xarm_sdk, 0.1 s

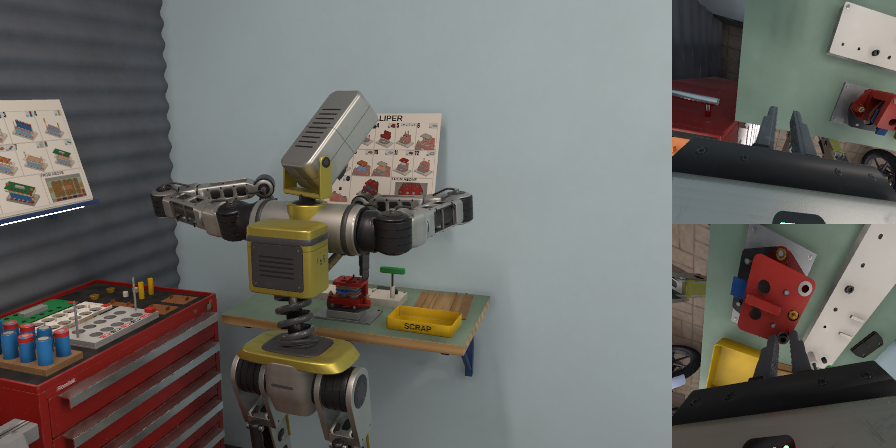R 367 -19 124, 0 0 -100, 79 61 0, 17. L 300 263 181, 14 1 -99, 4 -100 0, 19. Base. Camera -1371 -723 651, 89 41 -20, 41 -91 -1
right.set_servo_cartesian([367.2, -18.6, 123.6, -179.9, 0.0, 127.4])
right.set_gripper_position(128)
left.set_servo_cartesian([300.1, 262.7, 181.2, 180.0, -7.8, 2.4])
left.set_gripper_position(149)
base.move(0.0, 0.0, 0.0)

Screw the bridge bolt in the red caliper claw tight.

right.set_servo_cartesian([366.5, -19.5, 126.6, -179.9, 0.0, 128.4])
right.set_gripper_position(205)
left.set_servo_cartesian([302.6, 260.2, 181.2, 180.0, -7.8, 3.9])
left.set_gripper_position(172)
base.move(-0.1, -0.1, 0.0)
